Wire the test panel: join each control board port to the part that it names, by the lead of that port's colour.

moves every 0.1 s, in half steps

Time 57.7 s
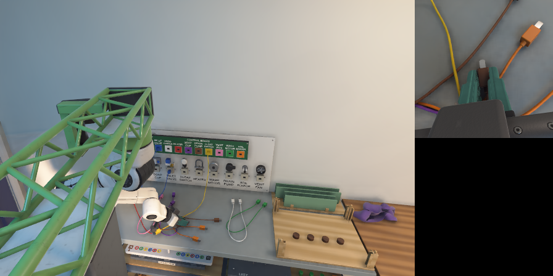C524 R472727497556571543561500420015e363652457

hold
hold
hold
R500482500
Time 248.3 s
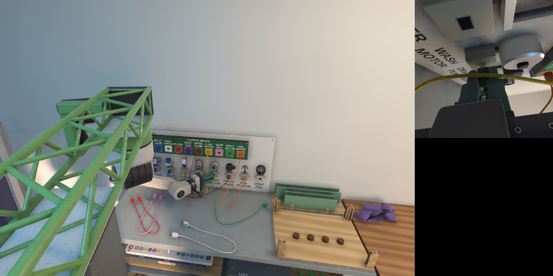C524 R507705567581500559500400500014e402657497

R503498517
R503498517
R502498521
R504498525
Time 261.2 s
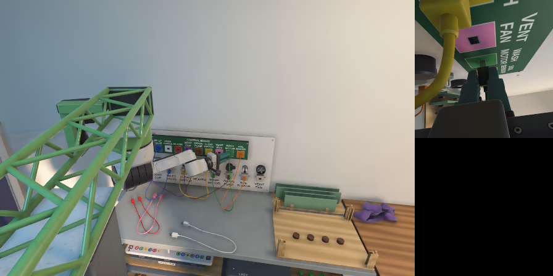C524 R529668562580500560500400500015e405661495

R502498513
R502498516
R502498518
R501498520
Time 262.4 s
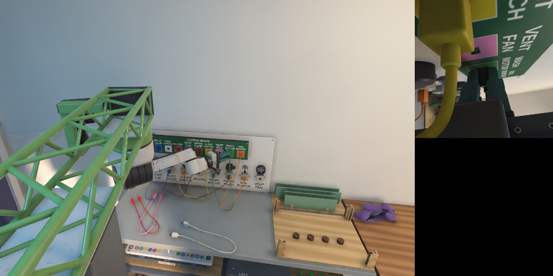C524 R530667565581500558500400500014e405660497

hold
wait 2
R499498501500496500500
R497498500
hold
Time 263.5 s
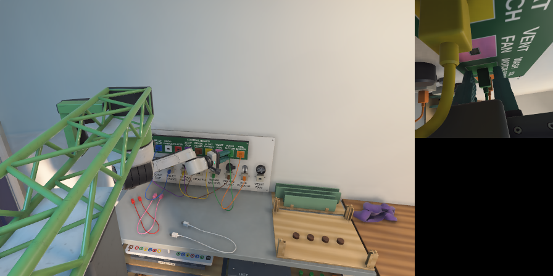C524 R529667565580500560500400500029e405660496

R500500497
hold
hold
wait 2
R492498485500500500496
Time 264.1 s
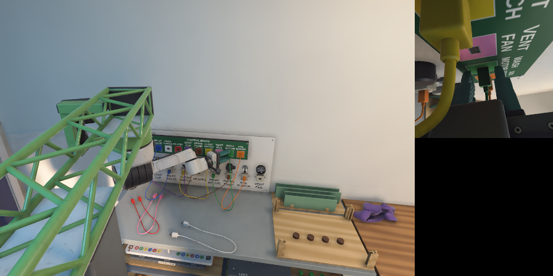C524 R529667564580500560500400500029e405661496

R482494467
R466490440
R455486419497500506500
R455486414489498523500e435446499
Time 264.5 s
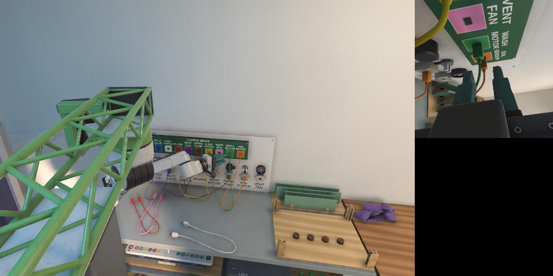C524 R522665551580504560503400502025e397662489

R459488418479494540500e446392543
R462492418472494550500e468366566
R461494416469494553500e493364568
R455500419469494556500e513366565
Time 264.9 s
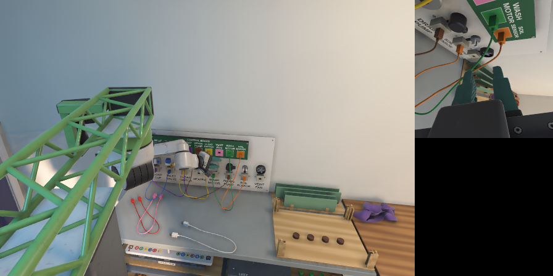C524 R513664533569542559537410522025e389639499

R451508421468494560500e531376560
R444516422468492560500e547392552
R440520424468492560500e552404547
R436526425465492558500e555428535
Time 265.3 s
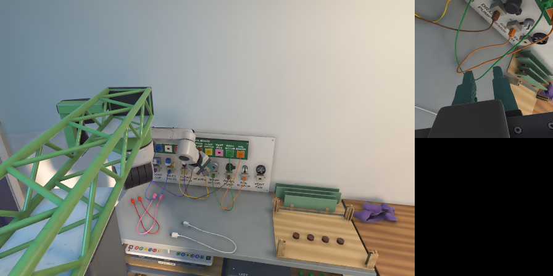C524 R501668517540579547568440543025e397616510

R430530426460488553500e547452526
R419538432457484542500e513478507
R411544440457480534500
R406550445456478530500
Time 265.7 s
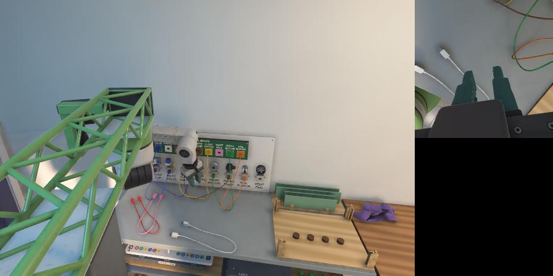C524 R483676503510597523574477564025e399611512

R404552448455478527500
R404554450455476527500e450530469
R402556452457476525500e448524465
R403558457470474523500
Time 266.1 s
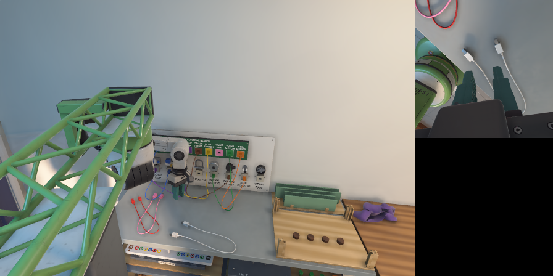C524 R466686494492600496565508576025e389617505

R403558460485472519500
R401560465499468516500
R401562467509466514500e432512435
R402562470516464512500
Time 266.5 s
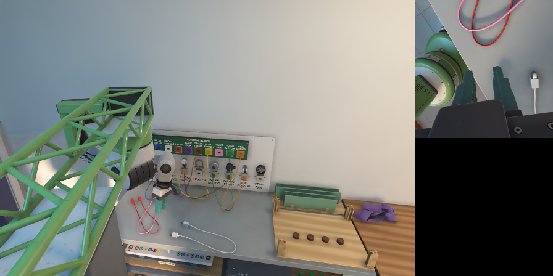C524 R442701486482598490541517590025e375622493

R404562473517466514500
R410562478516468512500e445534415
R422560487512474511500e446556400
R443544493507484507500e458554408
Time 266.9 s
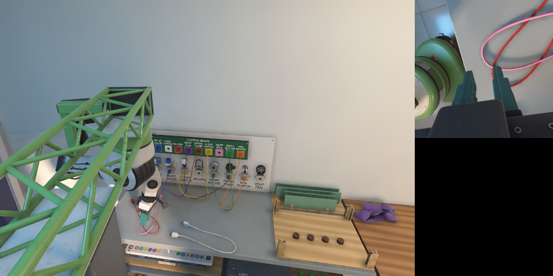C524 R424714482476597495520510598025e362629474

R465528497e479528444
R483512500
R494504500
hold
hold
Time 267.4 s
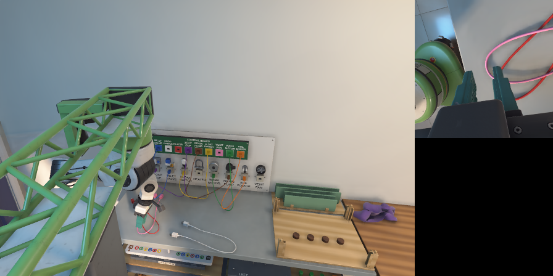C524 R421717481475597496519509598025e359633467

R496508499500500500496
R490520499
R491538497500502500500e499536469
R496550499e503550467
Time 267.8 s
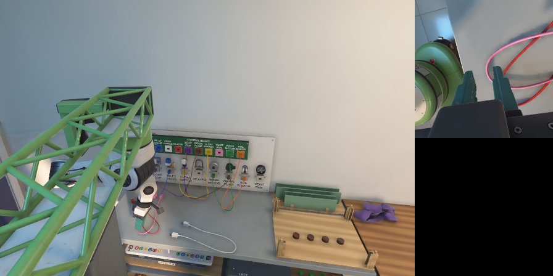C524 R419721481475597496519509598024e359636464

R499544499501502501500e505538480
R500530500
hold
R500504500
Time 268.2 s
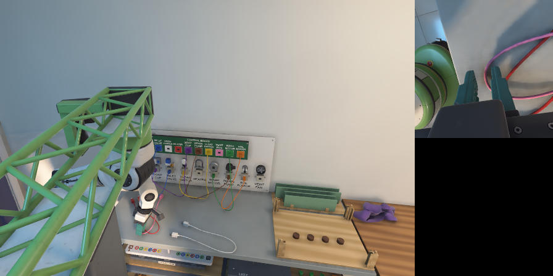C524 R419728481474597497520509598021e360641461

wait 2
R500500500
R500504500
R500506500
R500504500
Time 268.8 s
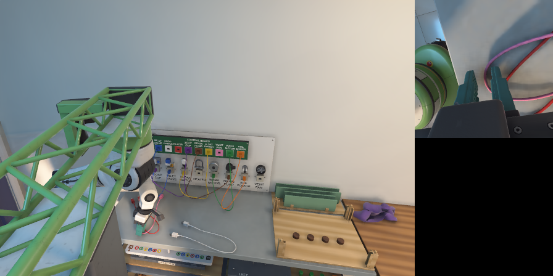C524 R419729481474597497520509598021e360642461

R500502500
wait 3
R500500500500500500478
hold
hold
